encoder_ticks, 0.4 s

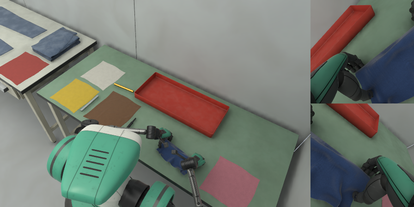R joints 13 44 -25 123 15 -79 50, 462 -225 16, 1 0 -100, 98 -18 1, 58, tips 15 11 124, 21 83 125, 4 84 125, -13 84 121, -27 83 110. L joints 60 26 -74 98 29 -68 54, 514 -16 16, -1 -1 -100, -95 31 0, 64, tips 15 -5 125, 21 -85 126, 4 -83 125, -12 -84 122, -28 -83 109. Torso joints 253. Base. Camera -202 -317 1274, 58 31 -76, 49 -87 3
2198,2549,1763,3442,2220,1152,2619,58,15,11,124,21,83,125,4,84,125,-13,84,121,-27,83,110,2728,2347,1203,3167,2378,1271,2663,64,15,-5,125,21,-85,126,4,-83,125,-12,-84,122,-28,-83,109,253,0,0,2048

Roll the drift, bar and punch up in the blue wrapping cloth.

2198,2549,1763,3442,2220,1152,2619,44,15,18,124,21,75,125,4,76,125,-13,76,122,-28,76,110,2728,2347,1203,3167,2378,1271,2663,52,15,-11,125,21,-78,126,4,-75,125,-12,-76,122,-28,-73,109,253,0,0,2048
